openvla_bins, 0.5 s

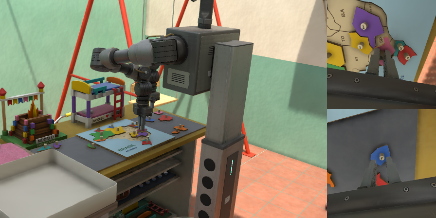R -84 8 2271, -7 95 31, -78 -25 57, 21. L -116 95 1998, -6 95 31, 62 28 -74, 10. Base. Camera 798, 7 -95 -31

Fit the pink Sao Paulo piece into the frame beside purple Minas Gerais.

129 142 136 127 130 129 48 131 146 140 129 133 131 0 128 128 128
